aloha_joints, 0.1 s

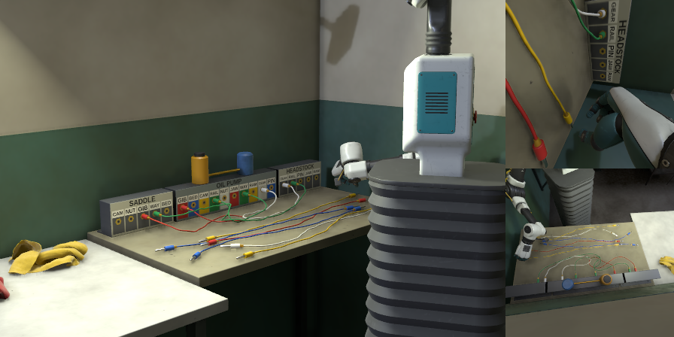R joints -14 44 94 -17 -72 31, 312 -621 876, -36 -66 -66, 88 -48 0, 12, tips 15 27 124, 15 66 125, 6 43 74, -10 40 66, -22 39 60. Torso joints 395. Base. Camera -96 1880 1442, 29 -94 -20, -95 -30 -1
[-0.250, 0.774, 1.646, -0.289, -1.265, 0.544, 0.13, 0.015, 0.027, 0.124, 0.015, 0.066, 0.125, 0.006, 0.043, 0.074, -0.010, 0.040, 0.066, -0.022, 0.039, 0.060, 0.395, 0.000, 0.000, 0.000]

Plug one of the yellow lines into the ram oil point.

[-0.199, 0.686, 1.527, -0.382, -1.182, 0.534, 0.12, 0.016, 0.027, 0.124, 0.015, 0.066, 0.125, 0.006, 0.043, 0.073, -0.010, 0.040, 0.065, -0.021, 0.039, 0.060, 0.395, 0.000, 0.000, 0.000]
